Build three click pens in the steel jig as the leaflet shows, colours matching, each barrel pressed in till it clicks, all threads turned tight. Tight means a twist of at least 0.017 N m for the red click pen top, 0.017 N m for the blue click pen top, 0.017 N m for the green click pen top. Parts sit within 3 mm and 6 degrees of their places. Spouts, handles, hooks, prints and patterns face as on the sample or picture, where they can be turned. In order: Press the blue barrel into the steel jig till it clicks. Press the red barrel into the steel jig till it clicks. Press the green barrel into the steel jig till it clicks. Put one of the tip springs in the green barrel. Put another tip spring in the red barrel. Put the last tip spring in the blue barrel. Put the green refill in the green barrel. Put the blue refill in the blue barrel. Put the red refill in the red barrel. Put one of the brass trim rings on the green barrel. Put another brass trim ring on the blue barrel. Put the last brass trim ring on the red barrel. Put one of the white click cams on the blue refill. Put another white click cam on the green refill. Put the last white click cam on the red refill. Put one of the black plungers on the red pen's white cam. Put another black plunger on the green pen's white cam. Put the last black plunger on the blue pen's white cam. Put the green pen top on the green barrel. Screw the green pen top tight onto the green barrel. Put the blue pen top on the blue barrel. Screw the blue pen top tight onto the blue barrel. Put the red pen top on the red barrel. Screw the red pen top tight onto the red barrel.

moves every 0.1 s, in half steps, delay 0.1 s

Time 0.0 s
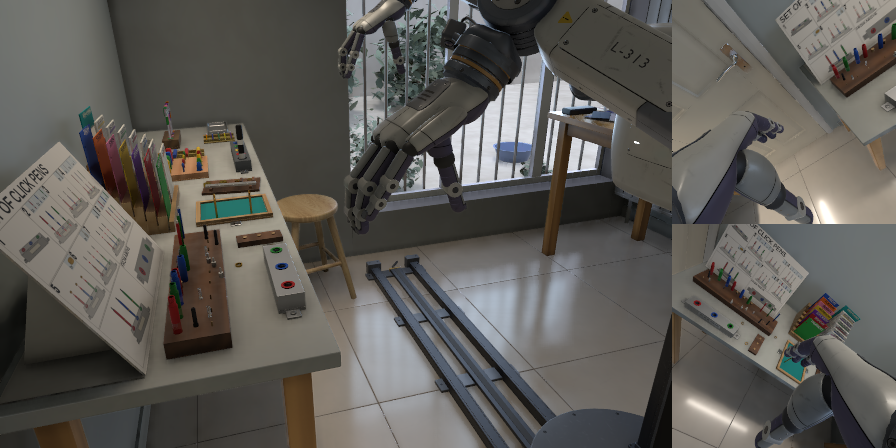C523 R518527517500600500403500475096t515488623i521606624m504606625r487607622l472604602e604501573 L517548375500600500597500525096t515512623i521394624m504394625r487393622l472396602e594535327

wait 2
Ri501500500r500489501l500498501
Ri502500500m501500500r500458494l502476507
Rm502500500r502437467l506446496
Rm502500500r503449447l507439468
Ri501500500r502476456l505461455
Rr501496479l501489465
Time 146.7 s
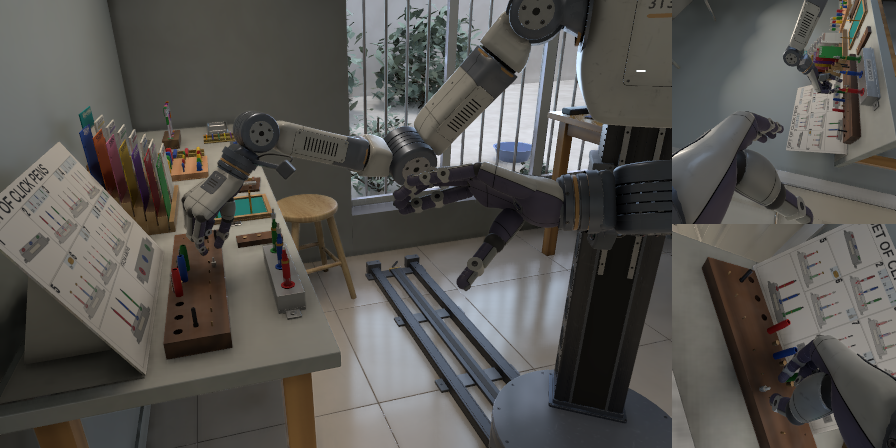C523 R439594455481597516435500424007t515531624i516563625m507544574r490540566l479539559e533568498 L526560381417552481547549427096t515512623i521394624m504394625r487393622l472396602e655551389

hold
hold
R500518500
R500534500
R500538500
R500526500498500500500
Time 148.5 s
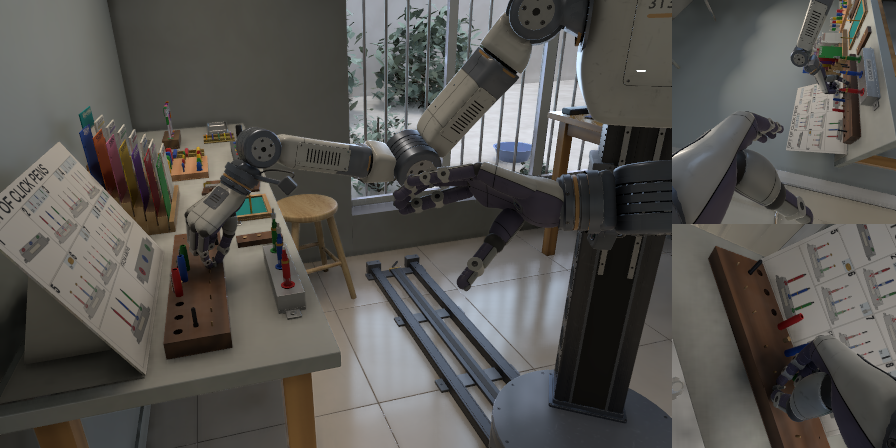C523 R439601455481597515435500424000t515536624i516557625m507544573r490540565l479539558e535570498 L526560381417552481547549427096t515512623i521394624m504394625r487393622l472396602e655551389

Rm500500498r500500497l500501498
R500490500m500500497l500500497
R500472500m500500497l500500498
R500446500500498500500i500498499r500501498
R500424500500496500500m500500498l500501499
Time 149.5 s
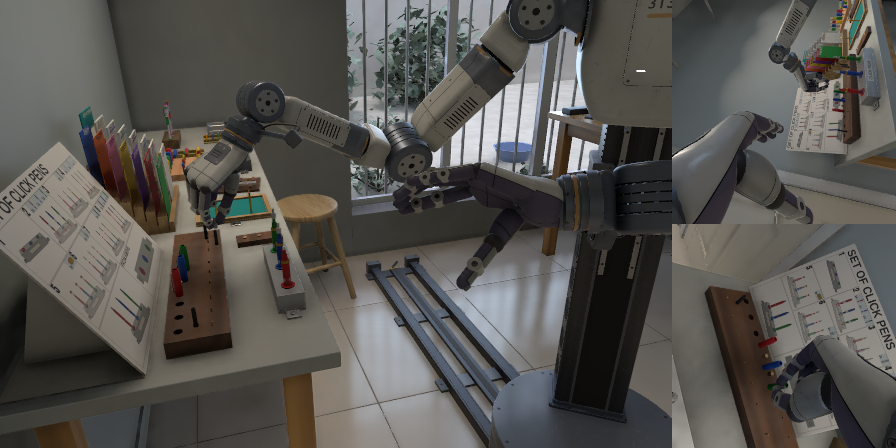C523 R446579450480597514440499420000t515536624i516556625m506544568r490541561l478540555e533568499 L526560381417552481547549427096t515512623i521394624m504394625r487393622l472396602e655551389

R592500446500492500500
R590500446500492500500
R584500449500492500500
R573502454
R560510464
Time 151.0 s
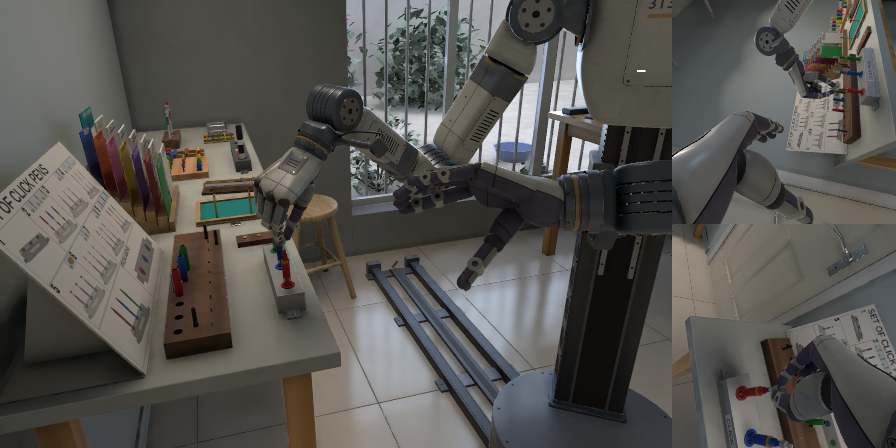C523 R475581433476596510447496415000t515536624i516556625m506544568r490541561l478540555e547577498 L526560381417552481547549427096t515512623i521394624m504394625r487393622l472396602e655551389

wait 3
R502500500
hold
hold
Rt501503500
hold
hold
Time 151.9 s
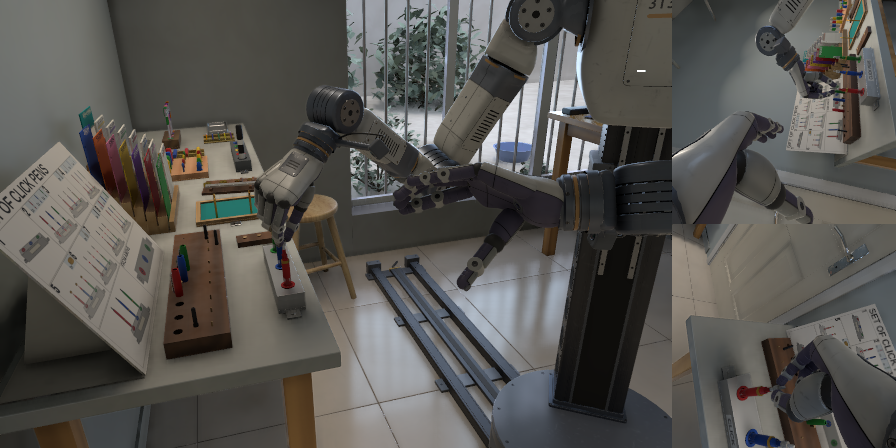C523 R475581433476596510447496415000t515536624i516556625m506544568r490541561l478540555e547578498 L526560381417552481547549427096t515512623i521394624m504394625r487393622l472396602e655551389

R500506502
R500514502
hold
hold
R500500498
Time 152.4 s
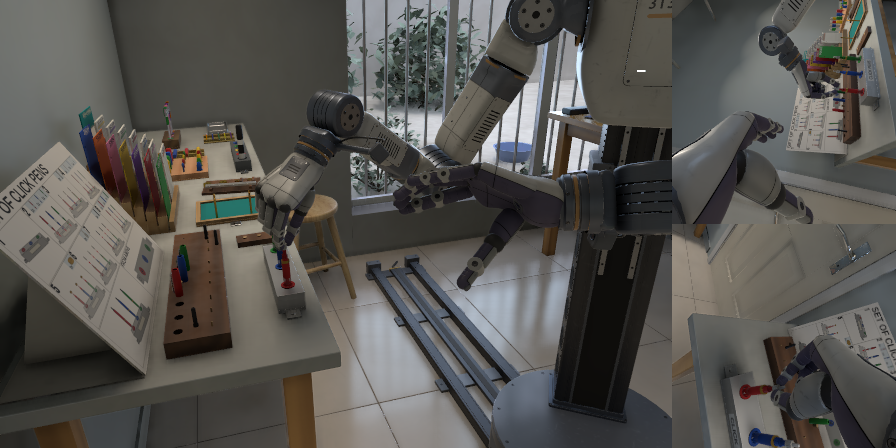C523 R475583433476597510447496415000t515536624i516556625m506544568r490541561l478540555e548578498 L526560381417552481547549427096t515512623i521394624m504394625r487393622l472396602e655551389

hold
hold
hold
hold
hold
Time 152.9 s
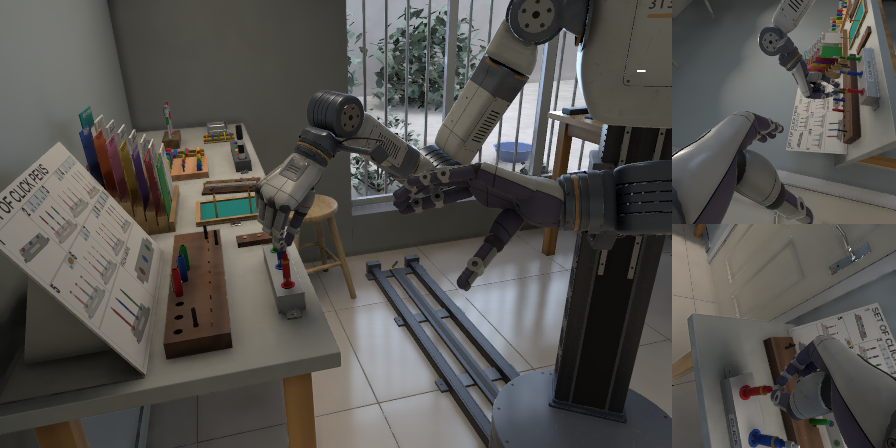C523 R475583433476596510447496415000t515536624i516556625m506544568r490541561l478540555e548578498 L526560381417552481547549427096t515512623i521394624m504394625r487393622l472396602e655551389

hold
hold
hold
Rt500502499i500499500
Rt499500500i500500501
Rt500498500i500502500
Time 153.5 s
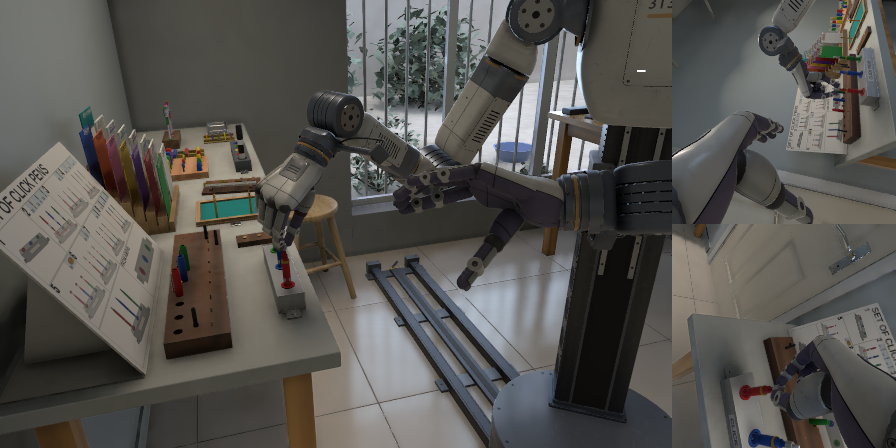C523 R475583433476596510447496415000t515536624i516557625m506544568r490541561l478540555e548578498 L526560381417552481547549427096t515512623i521394624m504394625r487393622l472396602e655551389

Rt500496500i500503499
hold
Rt500497500m500500501r500500501l500500501
Ri499502501m500500502r500500502l500500502
Ri499502501m500500502r500499503
R500484500m500500502r500499503l500500502
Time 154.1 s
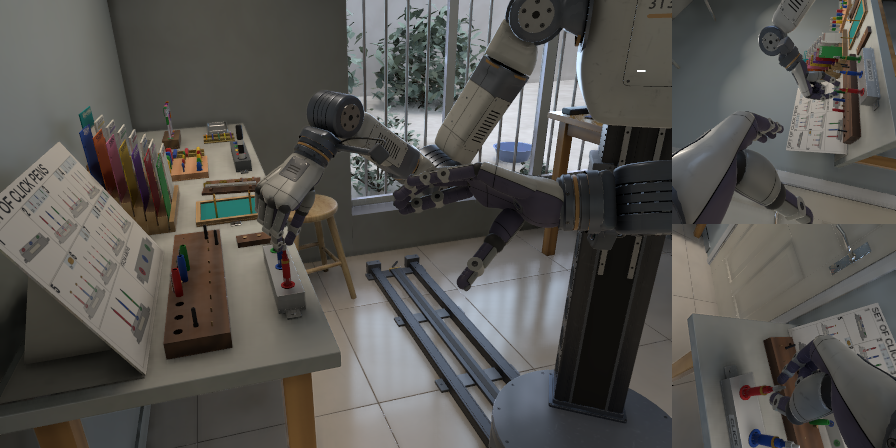C523 R475583433476596510447496415006t515532624i515561625m506544570r490541563l478540557e548578498 L526560381417552481547549427096t515512623i521394624m504394625r487393622l472396602e655551389

R500458500i500501500m500500502r500500502
R485438490498502498500m500500502r500500502
R460438471497506494500m500500502l501499502
R435454452495510491500m500500502
R419476438494512487500l500499501e439454421
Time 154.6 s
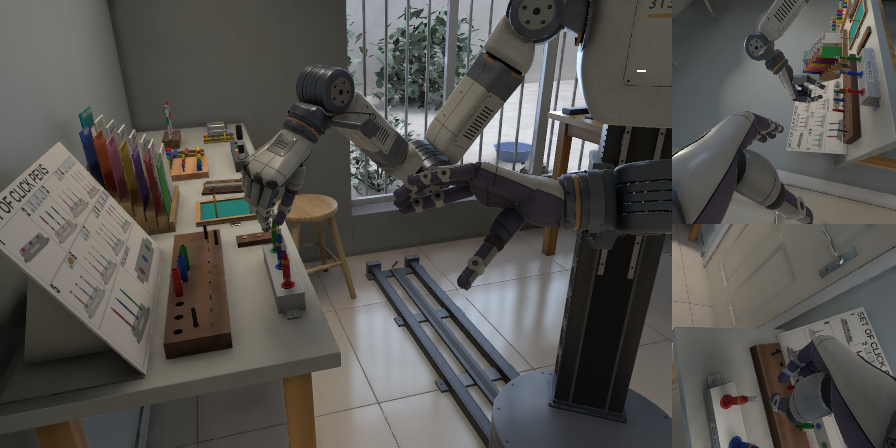C523 R470572429478597509445496417006t515532624i516562625m507544572r490540566l479540559e541574494 L526560381417552480547549427096t515512623i521394624m504394625r487393622l472396602e655551389

R411494433492514485500m500500501
R408498431492514485500
R411510433490514487500l501500500
R417526438490514487500
R435554452490514487500
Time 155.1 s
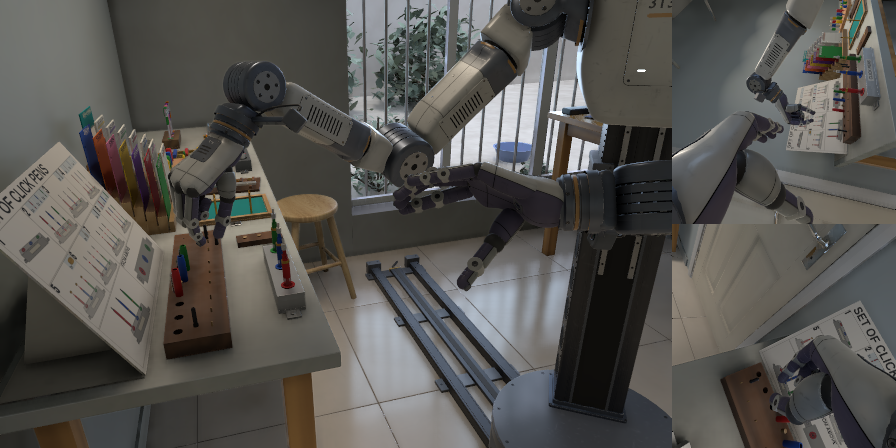C523 R449571413492600505435499424006t515532624i515562625m507544574r490540566l479539560e527561475 L526560381417552480547549427096t515512623i521394624m504394625r487393622l472396602e655551389

R464580472493512491500
R489592489493510493500
R500580498
R500556500
R500526500
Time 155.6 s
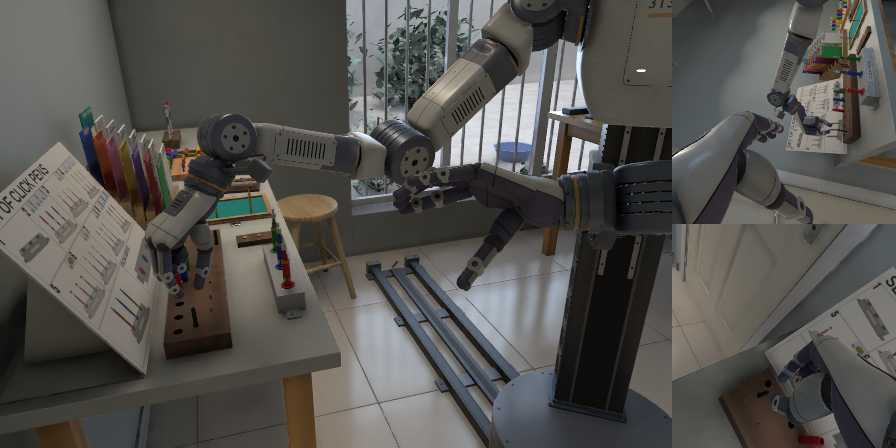C523 R443589408500600500429500430006t515532624i515562625m507544574r490540566l479539560e526557468 L526560381417552481547549427096t515512623i521394624m504394625r487393622l472396602e655551389

hold
hold
R502520500
R502538500
R502542500
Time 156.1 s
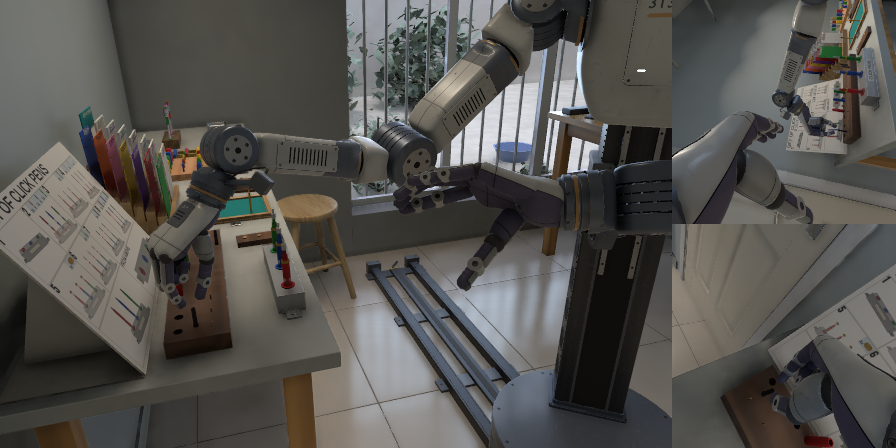C523 R443595407500600500429500430006t515532624i515562625m507544574r490540566l479539560e527559468 L526560381417552481547549427096t515512623i521394624m504394625r487393622l472396602e655551389

R500528500
hold
R500504502
hold
hold
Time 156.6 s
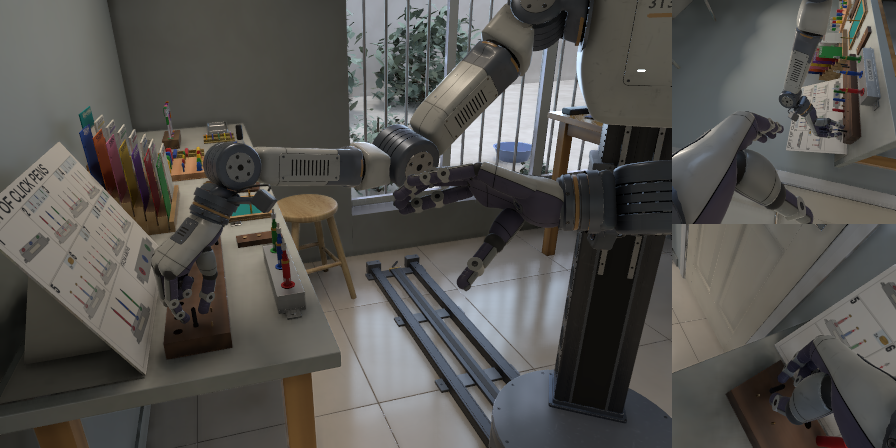C523 R443598408500600500429500430006t515532624i515562625m507544574r490540566l479539560e528560469 L526560381417552481547549427096t515512623i521394624m504394625r487393622l472396602e655551389

hold
Rt500505500i500496500
hold
Ri500495500
Rt500502499i500497499
Rt500504499i501496499m500500498r500500498l500500498
Rt500501500i500498500m499500500r499500500l499500500
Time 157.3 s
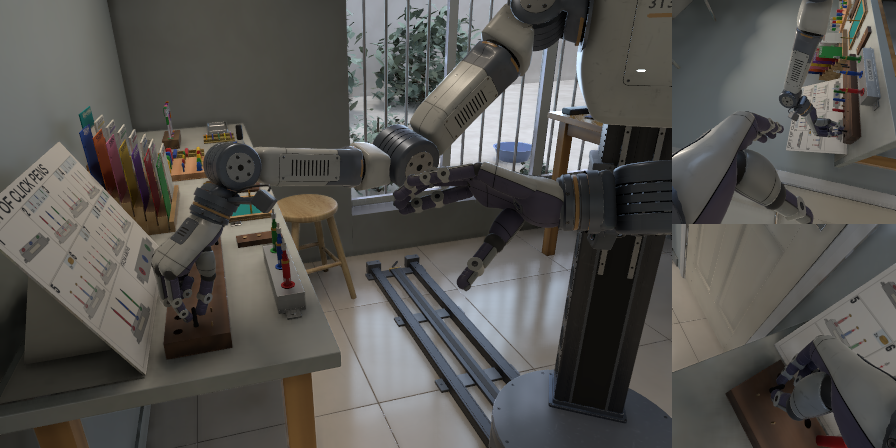C523 R443598408500600500429500430000t515537624i516557625m507544574r490540566l479539559e528560469 L526560381417552481547549427096t515512623i521394624m504394625r487393622l472396602e655551389

Rt500503499i500497499m500500498r500500498l500500499
Rm500500498r500501498l500500498
R500490500i500496499m500500497r500500497
R500472500m500500497r500500497l500500498
R498444498500498500500r500500498l500501498
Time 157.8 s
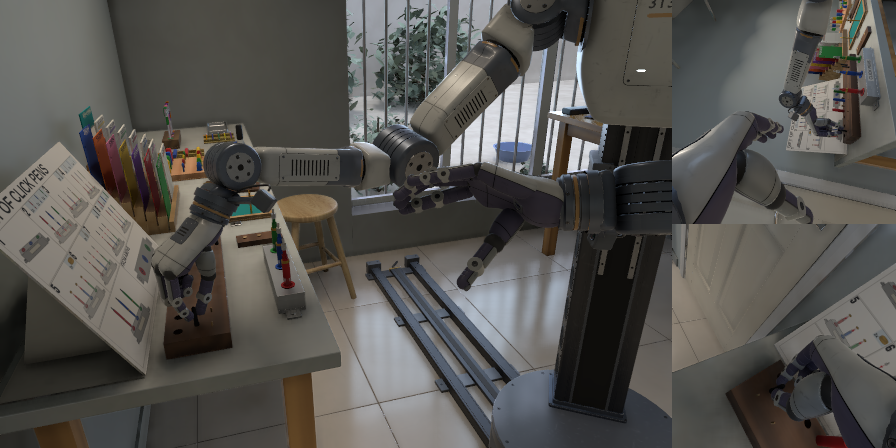C523 R443597408500600500429500430000t515537624i516556625m506544571r490541563l479539557e527560469 L526560381417552481547549427096t515512623i521394624m504394625r487393622l472396602e655551389

R500420500500494500500t500503500
R507406505500490500500
R518404516500488498500
R538420529500486498500t501504499i501497499m500500499
R563452548500486500500e519534540
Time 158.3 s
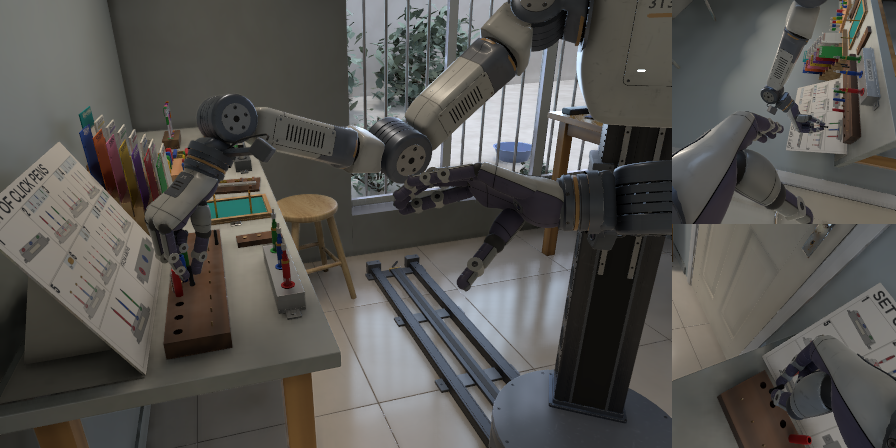C523 R445576409500600500434500425000t515537624i516555625m506544569r490541561l478540555e524557471 L526560380417552481547549427096t515512623i521394624m504394625r487393622l472396602e655551389

R579480562500484500500e535552552
R585496568500486498500t500503499m500500501
R585502568502486498500i500497499
R581504566502488498500t500504499i500496499
R572506557500492498500
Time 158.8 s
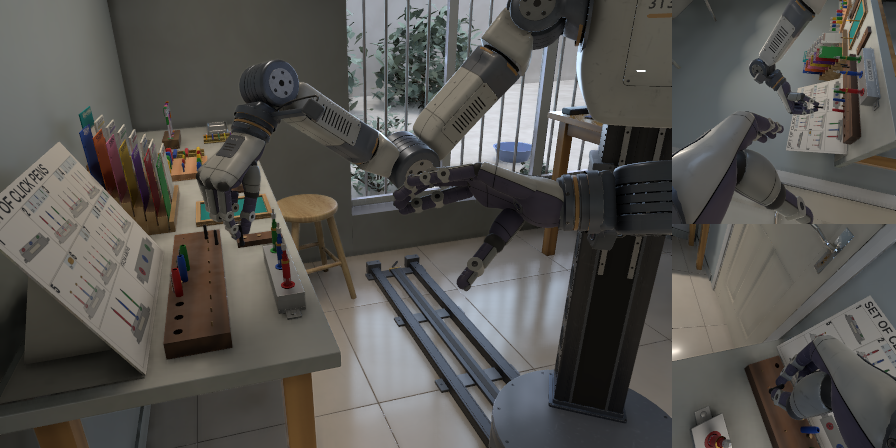C523 R465572425499600500444499417000t515537624i516556625m506544569r490541561l478540555e534569485 L526560381417552481547549427096t515512623i521394624m504394625r487393622l472396602e655551389

R558508547500496498500m500500499
R540510531t500503499
R518506514502498498500t500502499i500497499
Ri500498499m500500501r500500501l501500501
Rt500502500
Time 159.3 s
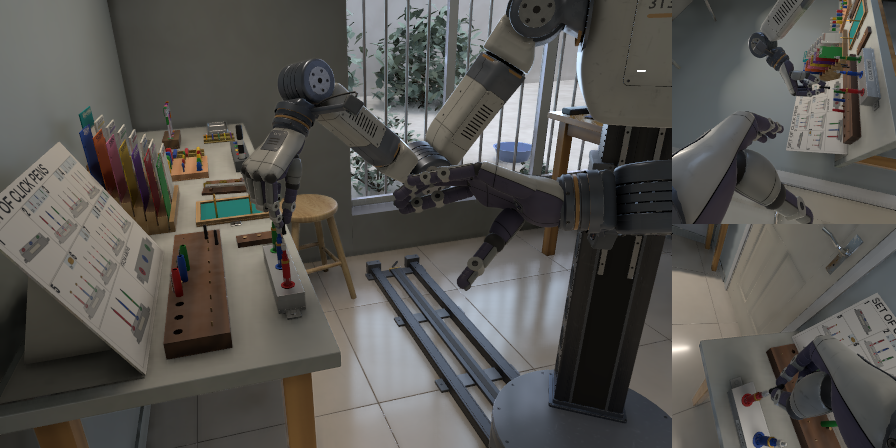C523 R475573433500600500446500416000t515537624i516555625m506544568r490541561l478540555e540574491 L526560381417552481547549427096t515512623i521394624m504394625r487393622l472396602e655551389

Rt500503499m500499502r500500502
Rt500504499i500496499m500500501r499500500
R500504500492500503500m500500499
R498510502487500506500t500504499i501496499r500500499l500500499
R500514502491500505500
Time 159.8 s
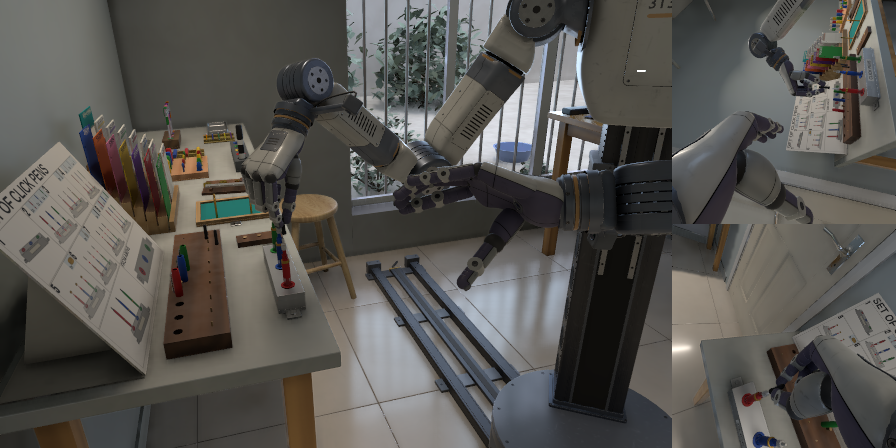C523 R475573433500600498446498416000t515537624i516556625m506544570r490541562l479540556e540574491 L526560381417552481547549427096t515512623i521394624m504394625r487393622l472396602e655551389

R500514502
R500516500t500502499i500497499
R500518500i500498499m500500501l500500501
R500512500t500501500r500500501
Rt500503499
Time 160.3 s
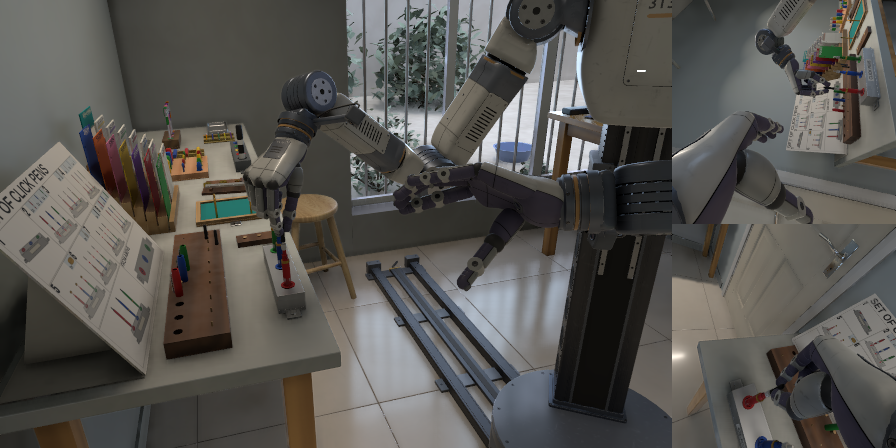C523 R475577433497600494447494416000t515537624i516555625m507544569r490541562l478540556e544576492 L526560380417552481547549427096t515512623i521394624m504394625r487393622l472396602e655551389

Rt501504499i501497499
R500500500t501505499m500500499r500500499l501500499
Ri500496499
Ri500496499
Rm500500499r500501499
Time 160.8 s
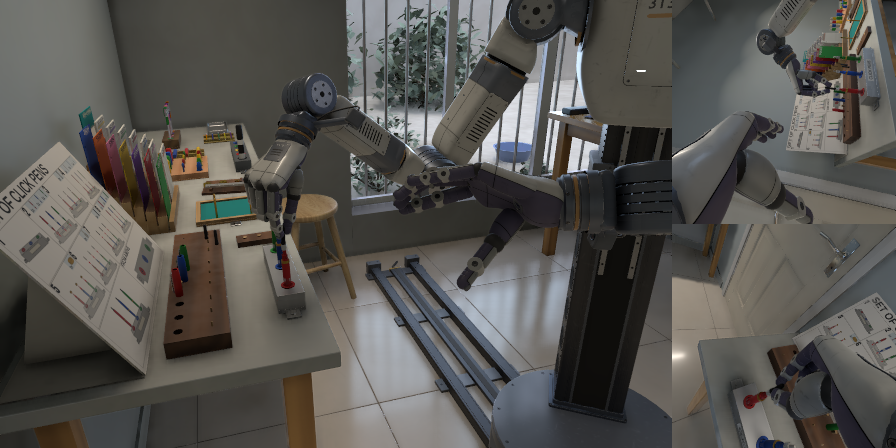C523 R475578433497600494447494416000t515538624i516556625m507544569r490541562l479540556e544576492 L526560381417552481547549427096t515512623i521394624m504394625r487393622l472396602e655551389

Rt500503499
Rt500502499i500497499
Ri500498499m500500501r500500501l500500501
Rt500501500
Rt500503499i500497499m500499502r500499502
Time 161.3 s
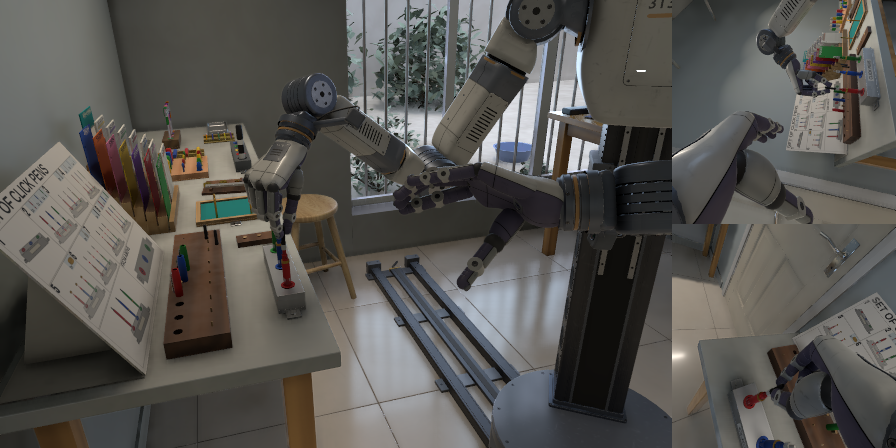C523 R475578433497600494447494416000t515537624i516556625m507544569r491541561l479540556e544576492 L526560381417552481547549427096t515512623i521394624m504394625r487393622l472396602e655551389

Rt500504499m500500501r499500500
Ri501496499m500500499
Rl500500499
Rr500500499
Rt500503499i500497499
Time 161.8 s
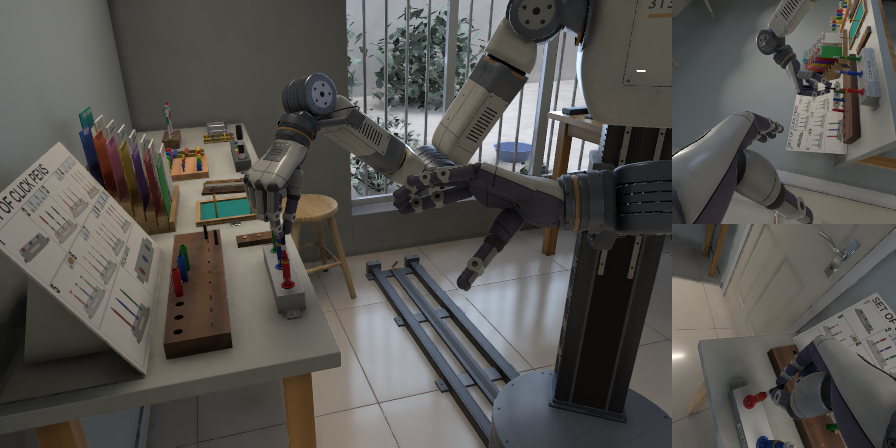C523 R475578433497600494447494416000t515538624i516556625m507544569r490541562l478540556e544576492 L526560381417552481547549427096t515512623i521394624m504394625r487393622l472396602e655551389

Rt500501500i500499500l500500501
Rt500499500i500502500m500500501r500500501
Rt500496500i500504500
Rt500495500i499505500
Rt500496500
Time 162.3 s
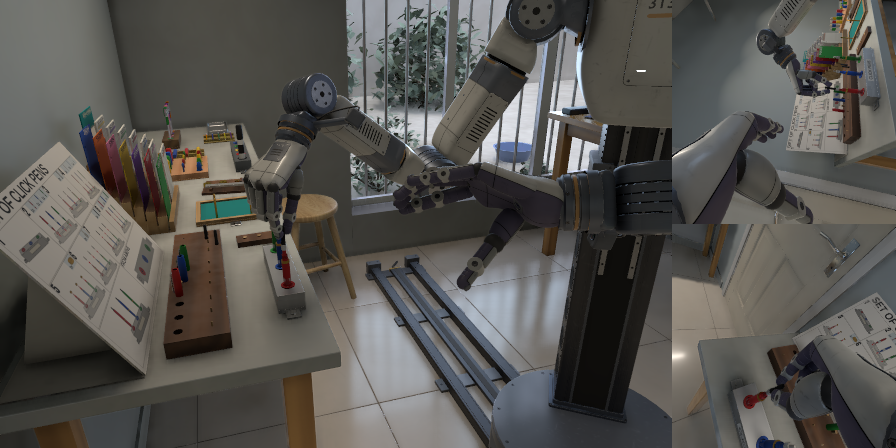C523 R475578433497600494447494416001t515535624i516558625m507544570r490541562l478540556e544576492 L526560381417552481547549427096t515512623i521394624m504394625r487393622l472396602e655551389

Ri499503500m500500502r500500502l501500501
Rt500499500l501499502
R500494500t500499500m500500502r500500502l501499502
R500472500m500500502r500500502
R493454507l500500501
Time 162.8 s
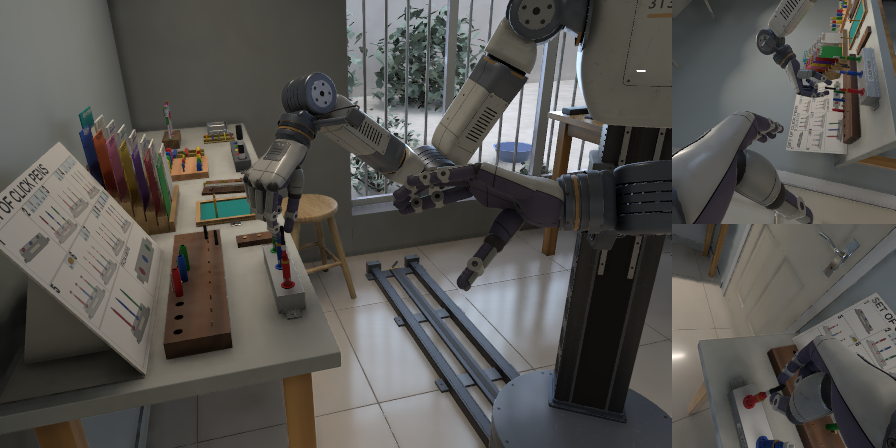C523 R475577433497600494447494416006t515532624i515562625m507544572r490541564l479539558e544576492 L526560381417552481547549427096t515512623i521394624m504394625r487393622l472396602e655551389

R474464530500504500500m499500502l500500501
R453488554500506500500e477484513
R439510572502508498500e482488520
R433522577502510498500
R432528579504512499500
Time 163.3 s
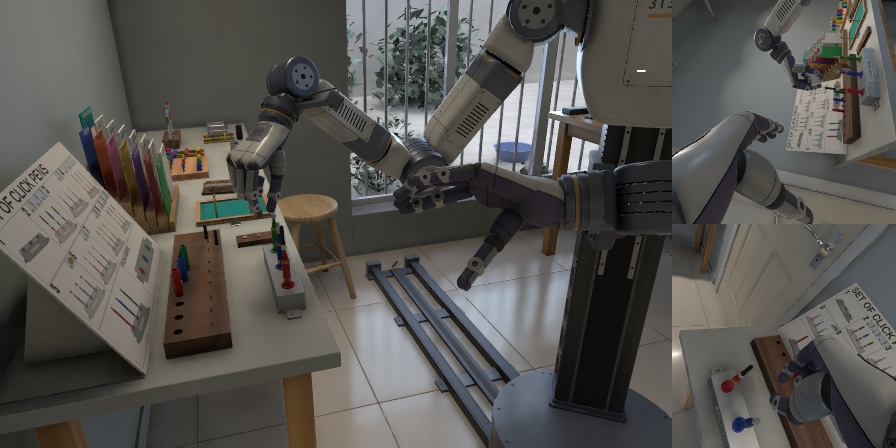C523 R463573446498600495442495419006t515532624i515562625m506544574r490541566l479539559e538572495 L526560381417552481547549427096t515512623i521394624m504394625r487393622l472396602e655551389

R433528577504514499500
R433528577504514499500
R431530577504514498500
R431528577504512499500
R433528577504512499500
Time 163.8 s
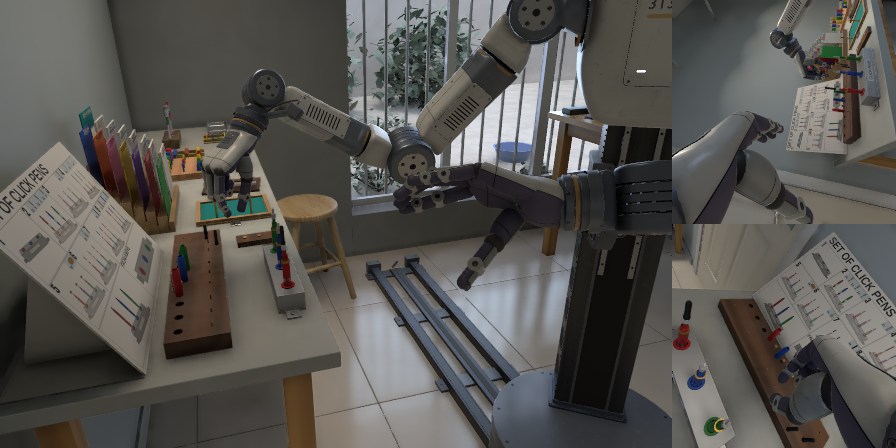C523 R446580466499600498433498426006t515532624i515562625m506544574r490541566l479539559e532567502 L526560381417552481547549427096t515512623i521394624m504394625r487393622l472396602e655551389

R439532572502510500500
R448538563502508500500
R463544543
R479544525
R491528509
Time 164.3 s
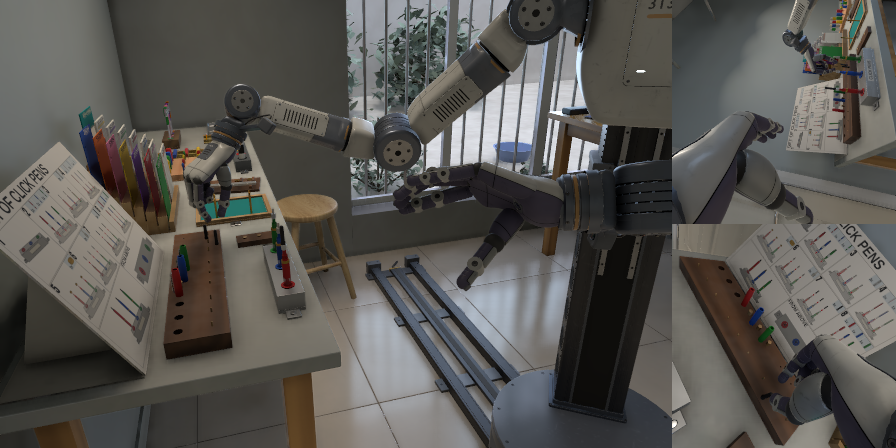C523 R435590480500600499429500429006t515532624i515562625m506544574r490541566l479539559e528562505 L526560381417552481547549427096t515512623i521394624m504394625r487393622l472396602e655551389

hold
R500500498500502500500
hold
hold
R500504500
R500518500
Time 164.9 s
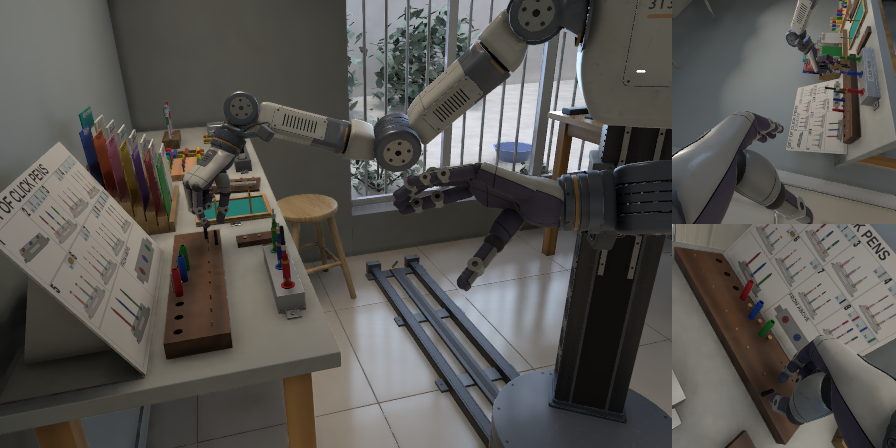C523 R434591480500600499429500430006t515532624i515562625m506544574r490541566l479539559e528562505 L526560381417552481547549427096t515512623i521394624m504394625r487393622l472396602e655551389

R500534500
R500536500502500500500
R500528500
hold
hold
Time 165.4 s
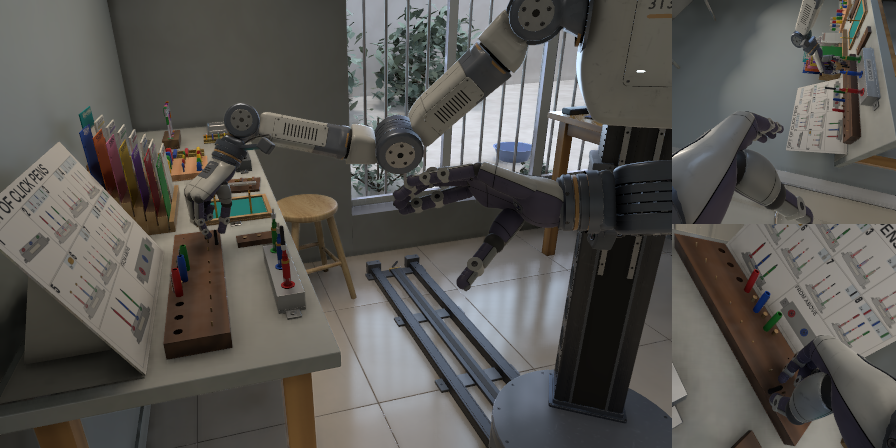C523 R434598480500600500429500430006t515532624i515562625m506544574r490541566l479539559e529563504 L526560381417552481547549427096t515512623i521394624m504394625r487393622l472396602e655551389

R500500500
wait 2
Rt500505500i501495500
hold
Ri500495500
Rt500502499i500497499
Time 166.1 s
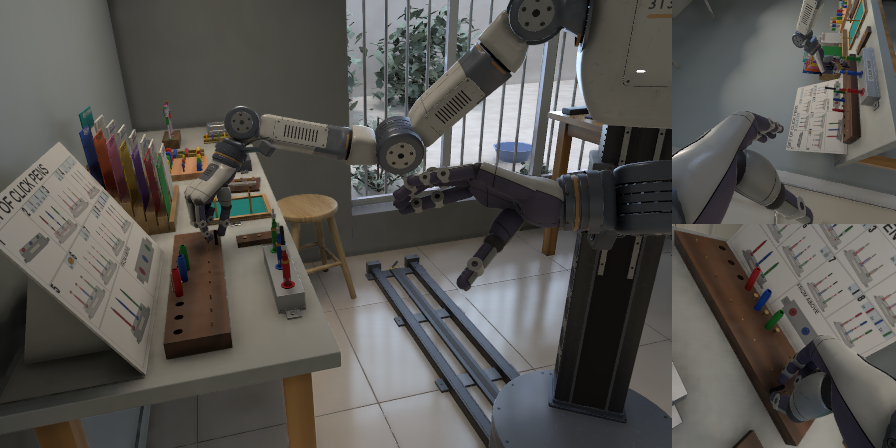C523 R434598480500600500429500430000t515536624i516558626m506544574r490541566l479539559e529563504 L526560381417552481547549427096t515512623i521394624m504394625r487393622l472396602e655551389

Rt500504499i500496499m500500497r500500498l500500498
Rt500501499i500498499m501500500r500499500l501500500
Rt500503499i500497499m500500498r500500499l500500499
Rm500500498r500500498l500500498
R500488500m500500497
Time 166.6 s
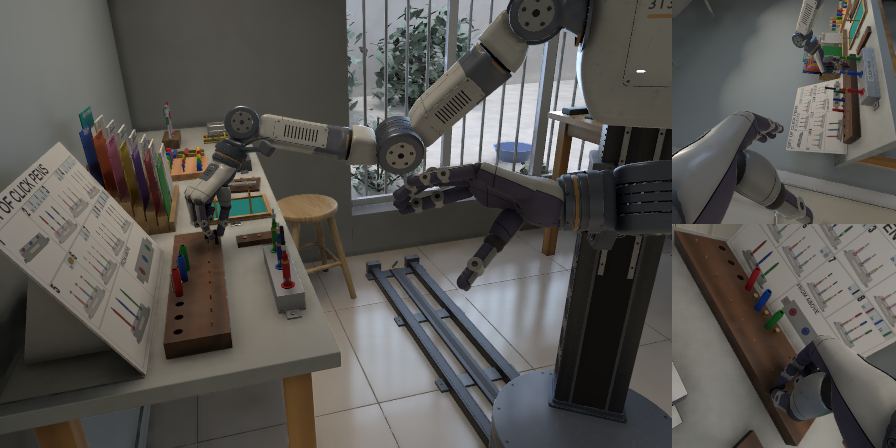C523 R434598480500600500429500430000t515537624i516556625m506544573r490540565l479539559e529563504 L526560381417552481547549427096t515512623i521394624m504394625r487393622l472396602e655551389

R500468500500498500500t501503500m500500497r500500497l501500498
R500440502500496500500r500501498l501501498
R500414502500492500500m500500498
R512402496500488500500e480476505
R530400486500484500500
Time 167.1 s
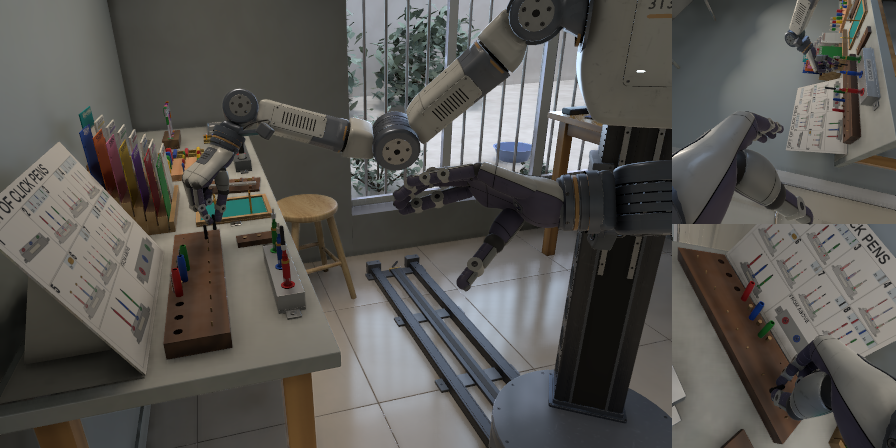C523 R434588480500600500431500428000t515537624i516555625m506544569r490541561l479540555e527561506 L526560381417552481547549427096t515512623i521394624m504394625r487393622l472396602e655551389

R559426474500482500500
R584458465500482500500
R600488461500482498500
R602500459500484498500
R592506462500488498500
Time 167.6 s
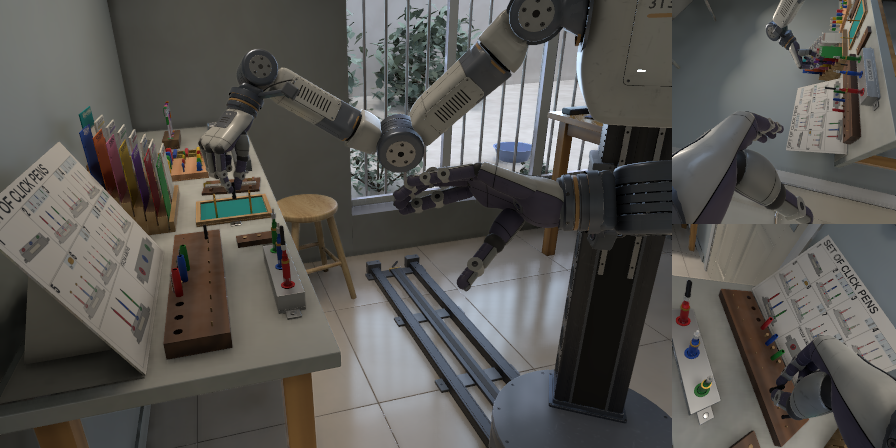C523 R452572473499600501443500418000t515537624i516555625m506544569r490541561l479540555e533566506 L526560381417552481547549427096t515512623i521394624m504394625r487393622l472396602e655551389

R577508468
R552508479
hold
R506504497
R498502500498498498500
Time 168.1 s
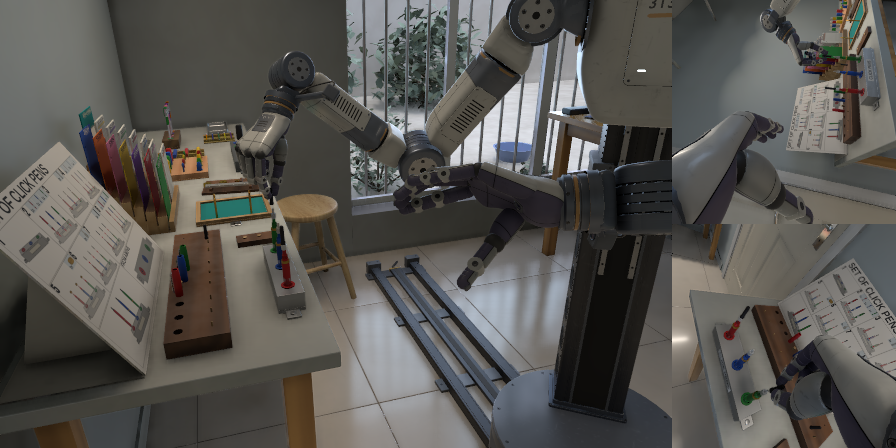C523 R466573467499600501446500416000t515537624i516555625m506544569r490541561l479540555e540572506 L526560381417552481547549427096t515512623i521394624m504394625r487393622l472396602e655551389

hold
hold
R502502498
R502506498502500502500
R502512498
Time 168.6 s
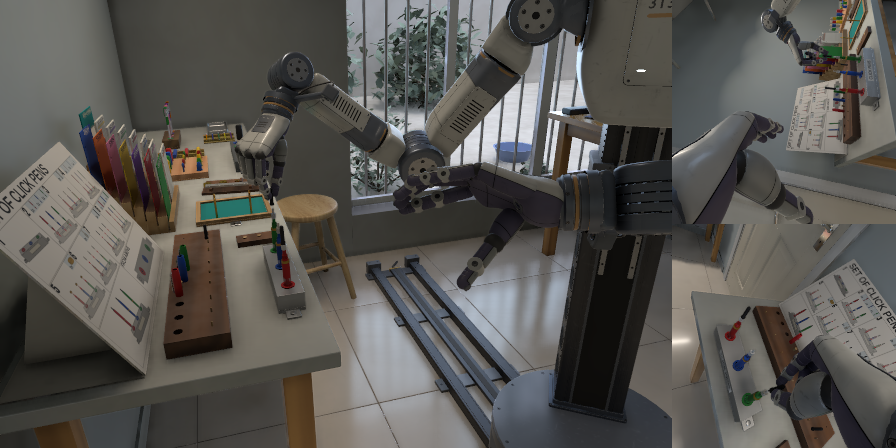C523 R466574467500600500447500415000t515537624i516555625m506544569r490541561l479540555e541572506 L526560381417552481547549427096t515512623i521394624m504394625r487393622l472396602e655551389

R502514500
R502516500
R500516500
R500512500
hold
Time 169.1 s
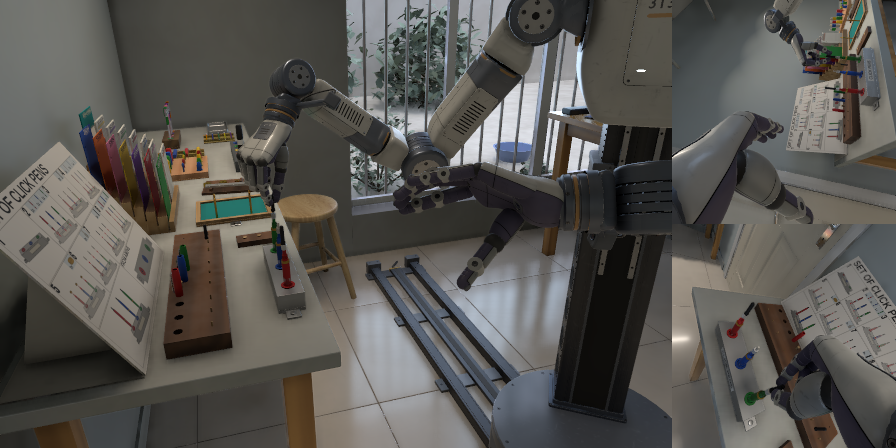C523 R466577467499600501447500415000t515537624i516555625m506544569r490541561l479540555e542573506 L526560381417552481547549427096t515512623i521394624m504394625r487393622l472396602e655551389

hold
hold
Rt500502500i500499500
Rt500501500i500499500
Rt500498500i500502500
Rt500495500i499504500
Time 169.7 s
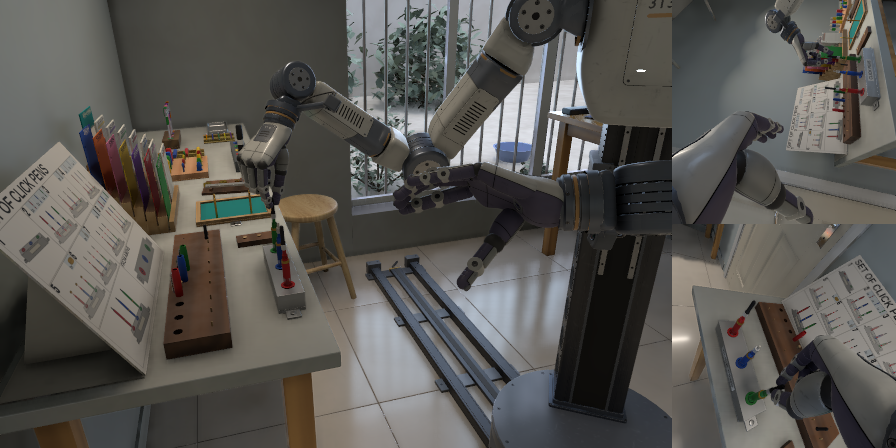C523 R466577467499600501447500415000t515536625i516556625m506544569r490541561l479540555e542573506 L526560381417552481547549427096t515512623i521394624m504394625r487393622l472396602e655551389

hold
Rm500500501r500500501l500500501
Ri500503500m500499503r500500502l500500502
Rt500499500m500499504r500499503l500499503
Rr500499503l500499503
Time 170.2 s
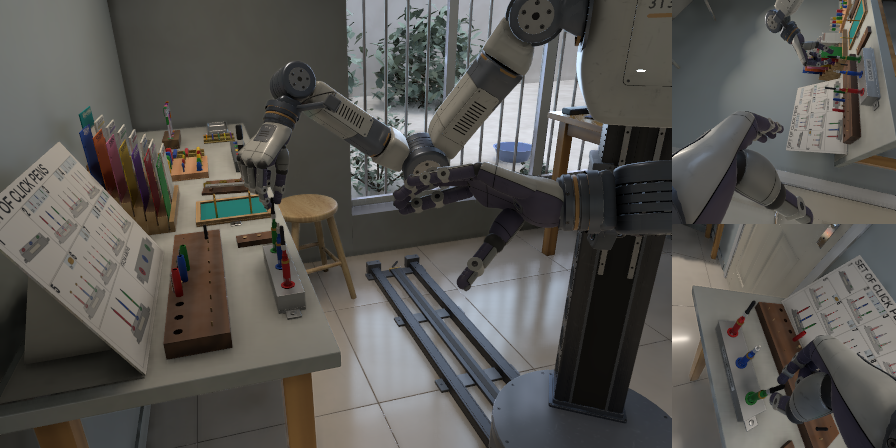C523 R466577467499600501447500415005t515532624i516561625m506543571r490541563l479540557e542573506 L526560381417552481547549427096t515512623i521394624m504394625r487393622l472396602e655551389

Rm500500502r500500502
R498486500m500500502r500500502
R498458500
R481456509500504500500
R451488526500508500500e469478496
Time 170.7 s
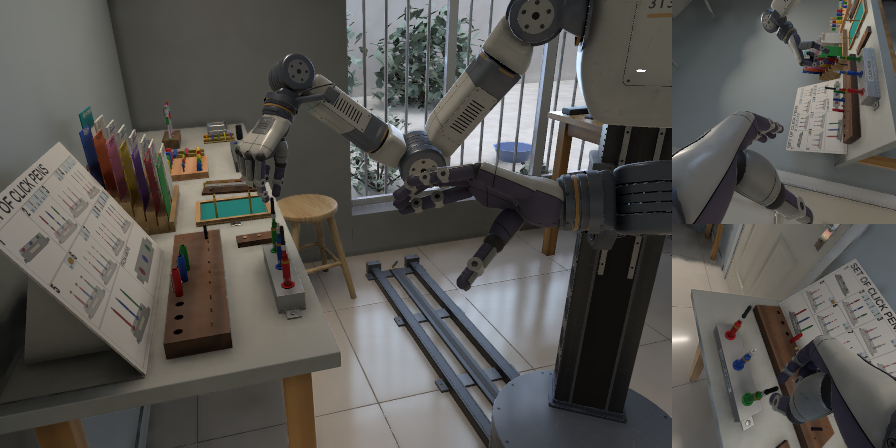C523 R465572467499600501446500416006t515532624i516562625m506543574r490540566l479539559e539571506 L526560381417552481547549427096t515512623i521394624m504394625r487393622l472396602e655551389

R422522540500512500500
R409542548498516500500
R409548548500518500500
R411550548500520500500
R413548545500518500500
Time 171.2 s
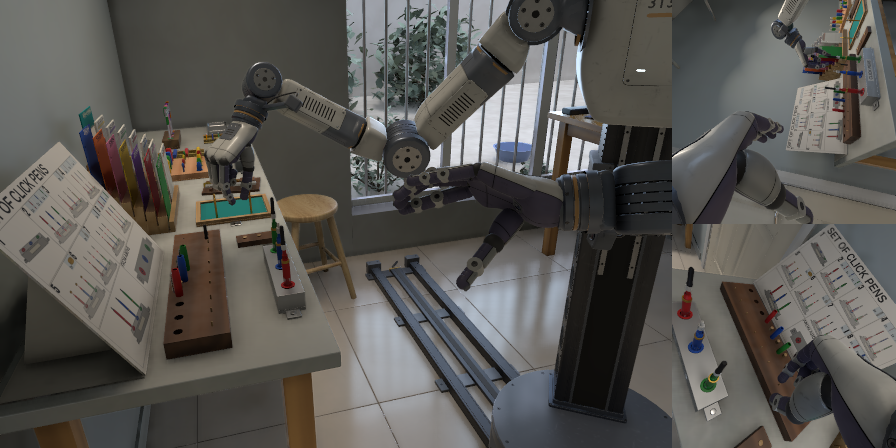C523 R444580478500600500435500424006t515532624i516562625m506543574r490540566l479539559e531564506 L526560381417552481547549427096t515512623i521394624m504394625r487393622l472396602e655551389

R415548545500516502500
R426544540500512502500
R442540532500508502500
R462528519
R481514509
